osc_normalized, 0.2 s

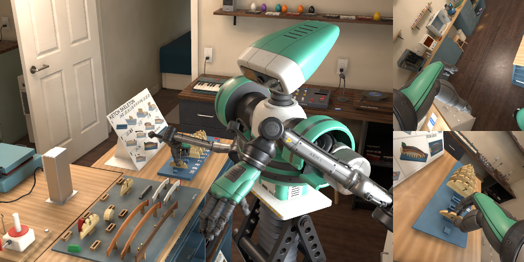R 58 -681 63, -3 -4 -100, -74 -68 5, 13, tips 15 33 124, 24 60 126, 6 61 125, -10 42 57, -22 41 51. L 370 335 486, -1 0 -100, -99 -16 1, 96, tips 15 12 123, 21 -106 124, 4 -106 125, -12 -107 122, -28 -104 102. Base. Camera 772 1052 1074, -38 -82 -42, -91 42 -1

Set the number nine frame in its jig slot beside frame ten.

[0.009, 0.002, 0.080, 0.000, 0.000, 0.007, 0.42, 0.000, -0.018, 0.000, -0.001, 0.018, 0.000, 0.000, 0.016, 0.000, 0.000, -0.002, 0.018, 0.002, -0.010, 0.026, 0.000, 0.000, 0.000, 0.000, 0.000, 0.000, -1.00, 0.000, 0.000, 0.000, 0.000, 0.000, 0.000, 0.000, 0.000, 0.000, 0.000, 0.000, 0.000, 0.000, 0.000, 0.000, 0.000, 0.000, 0.000]
